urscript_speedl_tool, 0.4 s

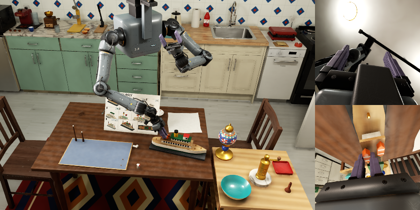R 68 1249 1462, 49 86 -14, 28 0 96, 17. L 75 585 1609, -45 -88 -13, 84 -37 -40, 94. Base. Camera 1379, 1 56 83, 100 -1 0

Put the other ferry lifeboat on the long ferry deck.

speedl(in_tool([0.012, 0.001, 0.021, 0.00, -0.01, -0.03]), a=5) # right
rq_move(255) # right
speedl(in_tool([0.000, 0.000, 0.000, 0.00, 0.00, 0.00]), a=5) # left
rq_move(0) # left
set_base([0.000, 0.000, 0.000])
